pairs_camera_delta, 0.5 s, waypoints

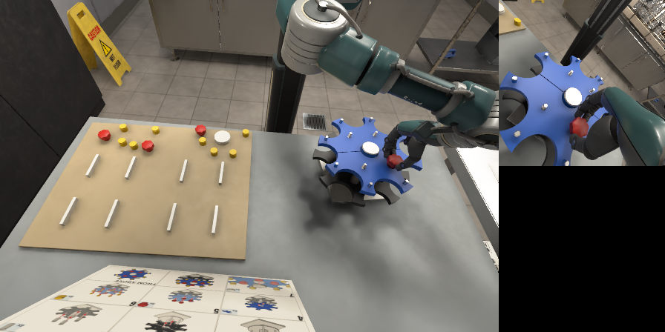R 350 -17 590, -2 66 75, -14 -74 65, 27, tips 16 25 124, 24 66 125, 6 68 125, -10 40 63, -21 39 57. Base. Camera 611, 4 -59 -81

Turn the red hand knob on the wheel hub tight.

position x=+2 y=+1 z=-1 rotation rx=-2.5 ry=+39.1 rz=+53.3 grip=-15 thumb thumb_x=+1 thumb_y=+18 thumb_z=-5 index index_x=-2 index_y=-10 index_z=-3 middle middle_x=+0 middle_y=-11 middle_z=-4 ring ring_x=+0 ring_y=+1 ring_z=-5 little little_x=+0 little_y=+1 little_z=-3 | base forward=+0 left=+0 turn_left=+0.0
